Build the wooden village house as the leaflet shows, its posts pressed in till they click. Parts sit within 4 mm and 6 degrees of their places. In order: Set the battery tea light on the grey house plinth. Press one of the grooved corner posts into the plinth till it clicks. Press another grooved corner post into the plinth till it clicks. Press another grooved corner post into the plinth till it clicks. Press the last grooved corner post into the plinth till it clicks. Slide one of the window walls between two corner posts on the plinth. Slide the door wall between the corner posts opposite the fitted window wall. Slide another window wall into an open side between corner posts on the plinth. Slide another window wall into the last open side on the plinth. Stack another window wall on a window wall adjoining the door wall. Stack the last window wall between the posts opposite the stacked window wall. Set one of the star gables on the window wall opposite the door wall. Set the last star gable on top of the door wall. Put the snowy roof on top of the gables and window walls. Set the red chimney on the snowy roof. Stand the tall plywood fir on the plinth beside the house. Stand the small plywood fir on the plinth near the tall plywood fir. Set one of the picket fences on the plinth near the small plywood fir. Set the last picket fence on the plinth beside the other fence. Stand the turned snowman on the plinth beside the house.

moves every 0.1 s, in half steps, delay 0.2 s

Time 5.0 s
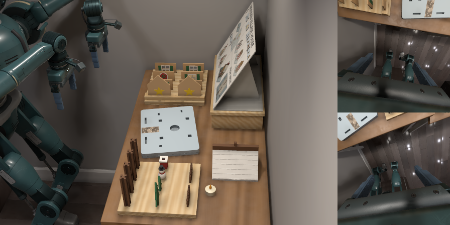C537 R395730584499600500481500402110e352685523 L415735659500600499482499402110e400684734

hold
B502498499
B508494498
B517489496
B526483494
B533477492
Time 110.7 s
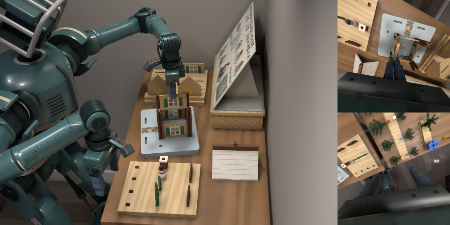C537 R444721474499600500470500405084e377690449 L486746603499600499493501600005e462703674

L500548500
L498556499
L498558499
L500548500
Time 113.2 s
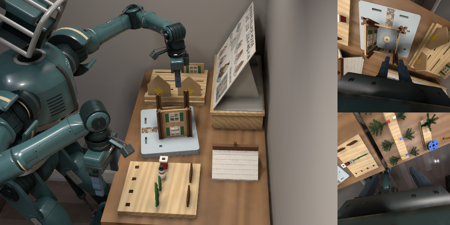C537 R444721474499600500470500405084e377690449 L491749631500600499497501600024e447706691

L518524604500506500500
L517526606
L519528607501504498500
L520528605503506499500
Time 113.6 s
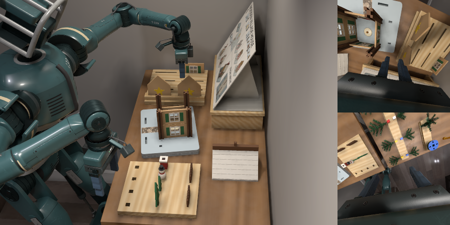C537 R444721474499600500470500405084e377690449 L495754654499600499500501600024e436708699

L518528602
L517528602500504500500
L518528598500504500500
L518528598502504501500
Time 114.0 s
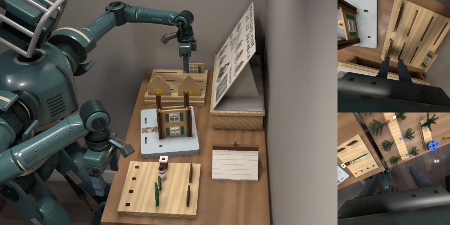C537 R444721474499600500470500405084e377690449 L500760677500600499504501600024e429708703

L518528592503504499500
L517528589501504498500
L516530586500504500500
L513534581500504500500
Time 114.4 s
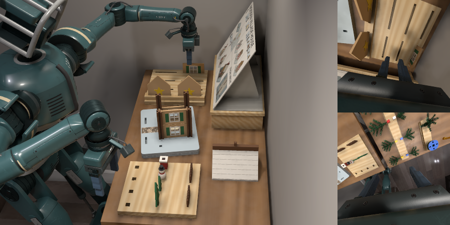C537 R444721474499600500470500405084e377690449 L503766697500600500506501600024e428709703

L512536572502504501500
L512534555e526504488
L509534535501502498500e521502488
L506524519
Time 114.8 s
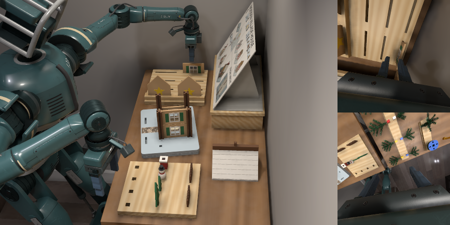C537 R444721474499600500470500405084e377690449 L506773715499600499509501600024e433710701

hold
hold
hold
L500500500
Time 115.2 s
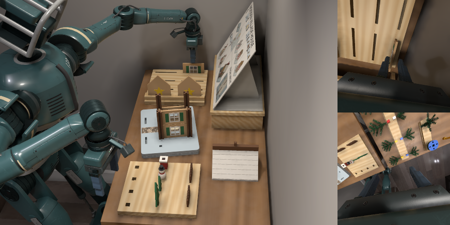C537 R444721474499600500470500405084e377689449 L507778720500600499510501599024e436711699

L500504500
L501516498
L501530496
L499532496
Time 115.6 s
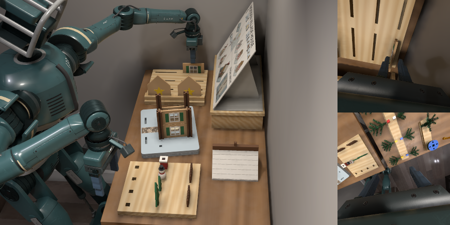C537 R444721474499600500470500405084e377689449 L508779720501600500510500600024e436711699

L500526500
L500514500
hold
hold
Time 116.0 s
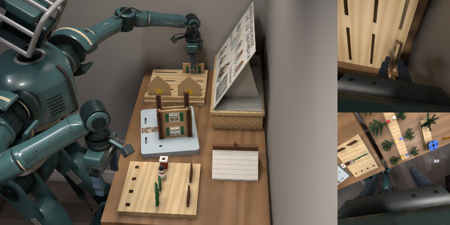C537 R444721474499600500470500405084e377689449 L508785720500600500510500600024e437713699

hold
hold
hold
L500500500500500500476
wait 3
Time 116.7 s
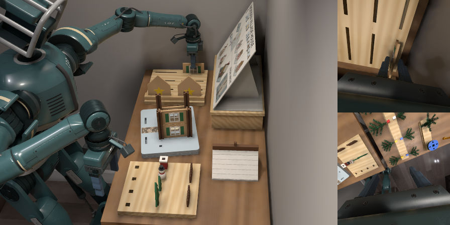C537 R444721474499600500470500405084e377689449 L508785720500600500510500600022e437713698

hold
hold
L500486500
L500460500
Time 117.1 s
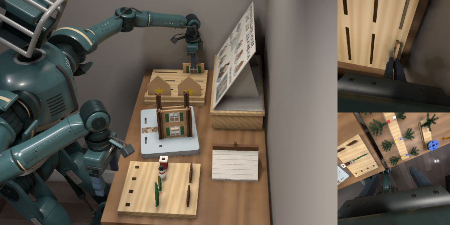C537 R444721474499600500470500405084e377689449 L508785720500600500510500600005e437713698

L500434494
L495414483
L492408469500498500500
L487412453
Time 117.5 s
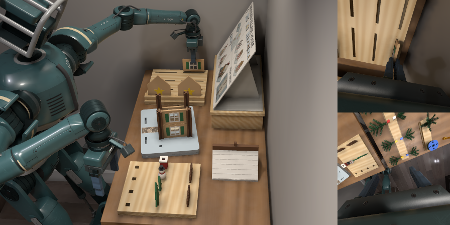C537 R444721474499600500470500405084e377689449 L508777719501600500510500599005e435711700

L484424437499496502500
L483434424499494502500
L480446414
L476458408500496500500
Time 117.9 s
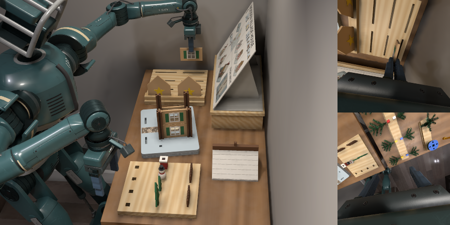C537 R444721474499600500470500405084e377689449 L505758709500600500508500600005e430708703

L475466404500494500500
L476472402497494501500
L476480400497494501500
L475484398497494501500
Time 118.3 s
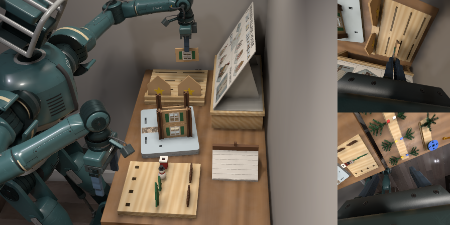C537 R444721474499600500470500405084e377689449 L500748690501600501505499600005e426707704

L475486398497496501500
L476488402499496502500
L476490406499494502500
Re500502500 L477492409498494499500e529492485
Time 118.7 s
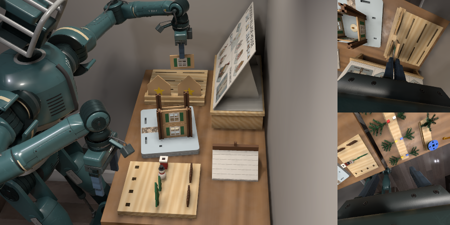C537 R444721474499600500470500405084e377689449 L495744669500600500501500600005e429706703

L477494411498494499500e532490482
L477494415e535492479
L480500420499496502500e539494476
L481506423499496502500
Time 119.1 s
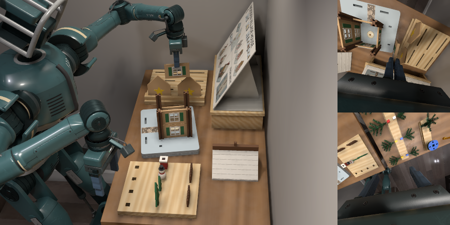C537 R444721474499600500470500405084e377690449 L489742649500600500496500600005e436705700

L486512440
L490520462498498499500
L495520483
L498510495
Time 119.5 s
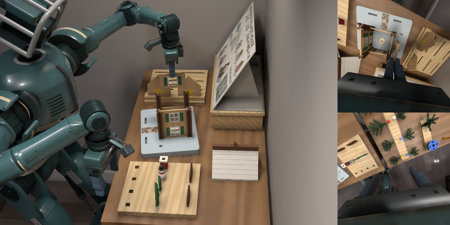C537 R444721474499600500470500405084e377690449 L485743633499600500494500600005e444704694

hold
hold
hold
L500508500
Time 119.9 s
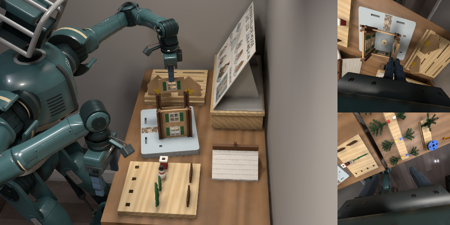C537 R444721474499600500470500405084e377690449 L484746631500600499493501600005e444705694

L499518497
L498530499
L498540499
L498556499
L498564499
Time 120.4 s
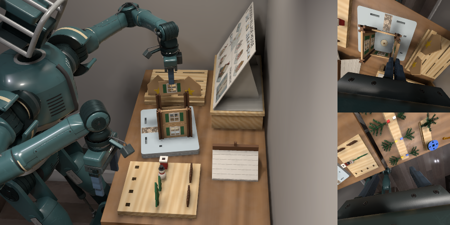C537 R444721474499600500470500405084e377690449 L484749631500600499493501600005e444706694

L498556499
L498540499
L498522499
hold
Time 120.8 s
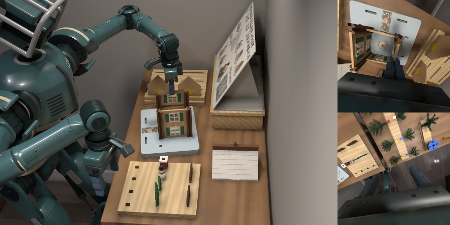C537 R444721474499600500470500405084e377690449 L484761631500600499493501600005e443709695

L498508499499500502500
hold
hold
L498508499499500502519
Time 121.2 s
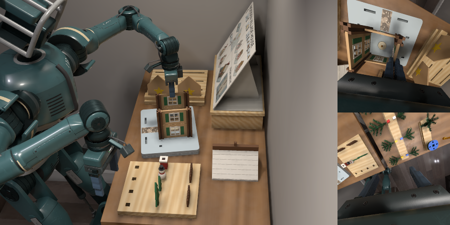C537 R444721474499600500470500405084e377690449 L485763631500600499493501600005e443709695

hold
L500506500500500500500
hold
L498494499
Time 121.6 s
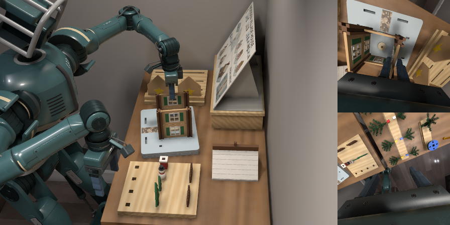C537 R444721474499600500470500405084e377690449 L484765631499600499493501600022e443710694

L499474502
L497454508
L492444527500504500500
L482448549500506500500
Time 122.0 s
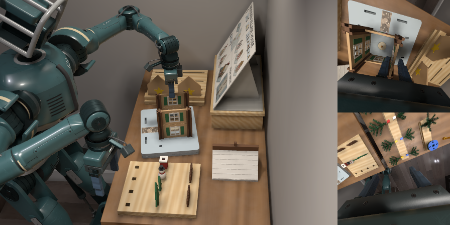C537 R444721474499600500470500405084e377690449 L484761631499600499493501600024e443709695

L475464570500508500500
L471484581502510501500
L468498588502510501500
L468508588502510501500
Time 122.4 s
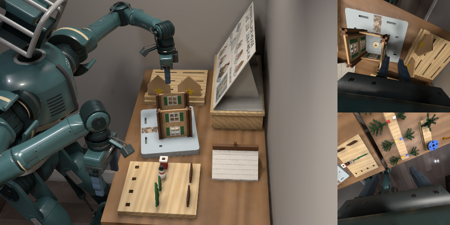C537 R444721474499600500470500405084e377690449 L480752643500600499498501600024e435707700

L470514585500510500500
L472520577500510500500e424504522
L476526568500508500500e435506515
L480530556502506501500e449504511
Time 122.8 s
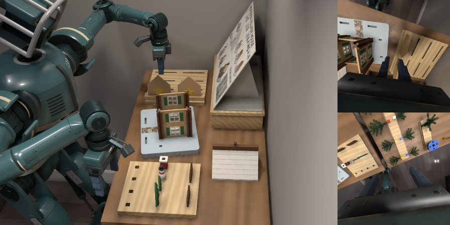C537 R444721474499600500470500405084e377690449 L473754662500600499506501600024e416707708

L488532534502504501500
L494530517500502500500
L498518506
hold
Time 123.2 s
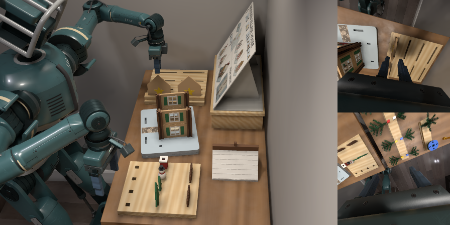C537 R444721474499600500470500405084e377690449 L470760672500600500510500599024e405707710

hold
L499516496
L498532493
L499540497
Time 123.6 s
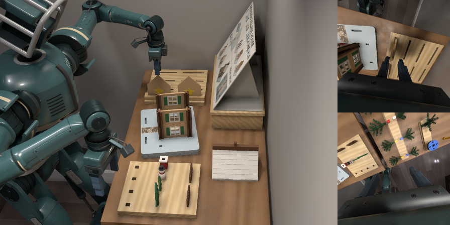C537 R444721474499600500470500405084e377690449 L470762672500600500510500599024e404707710

L500542500
L500536500
L500526500
L500512500
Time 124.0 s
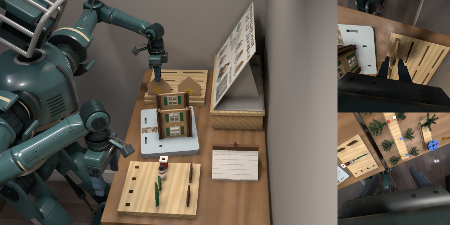C537 R444721474499600500470500405084e377690449 L469771671500600500510500599024e405707710

hold
L500500500
hold
L500500500500502500476
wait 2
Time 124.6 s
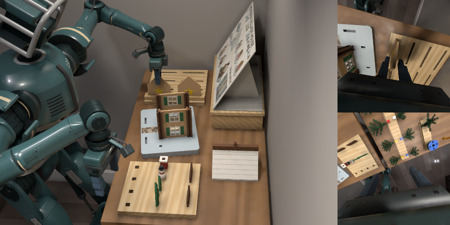C537 R444721474499600500470500405084e377690449 L469773672500600500510500600024e405707710

hold
hold
hold
L500496500
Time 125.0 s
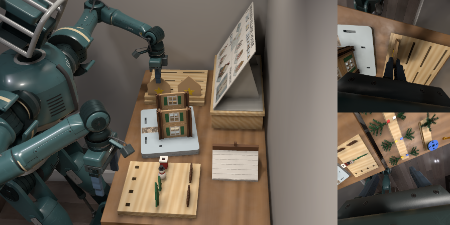C537 R444721474499600500470500405084e377690449 L469773672500600500511500599005e405706710

L500472500
L501444498
L504418495500502500500e502506501
L506406489500508500500e513510498
L514406478500518500500
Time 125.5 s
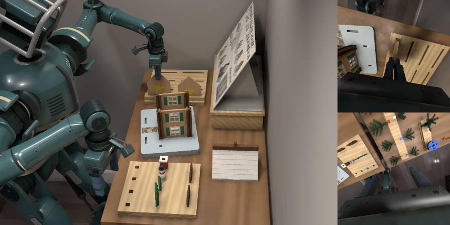C537 R444721474499600500470500405084e377690449 L470767671500600500511500599005e405706710

L522414463500528500500
L527428454501534503500
L528442451501536503500
L528456451500536500500
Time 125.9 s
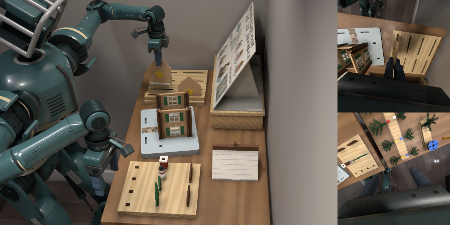C537 R444721474499600500470500405084e377690449 L472747667500600500523500597005e411707709

L528464451498538499500
L528470451500538500500
L528474451500536500500
L529476449500536500500
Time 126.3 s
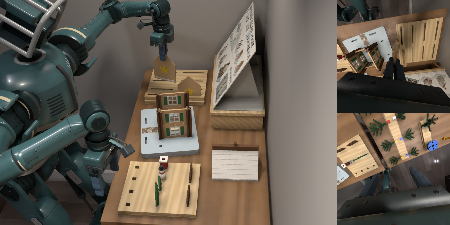C537 R444721474499600500470500405084e377690449 L478736656500600500549500587005e426706704

L526478450500538500500
L528480451500538500500
L528480451498536499500
L528480451499538497500e545484463
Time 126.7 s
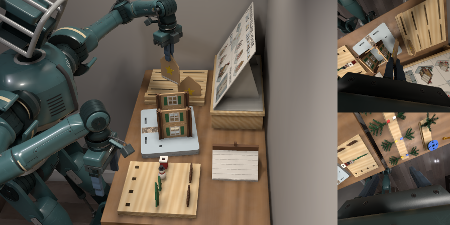C537 R444721474499600500470500405084e377690449 L484731645499600500571500570005e438704698

L528482451501538498500e543484462
L526486450500536500500e539482463
L526488450500536500500e534476463
L528492451500538500500e530470464
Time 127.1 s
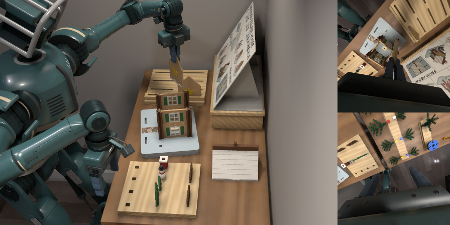C537 R444721474499600500470500405084e377690449 L490727634500600500588500547005e448701690

L528500451500538500500e528474463
L524516456500534500500
L521528461498528499500
L513536475498518499500
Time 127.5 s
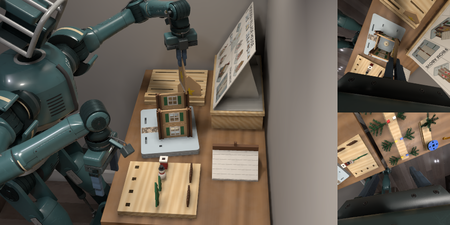C537 R444721474499600500470500405084e377690449 L496725623500600500598500521005e455696682

L506534489500508500500
L501522498
hold
hold
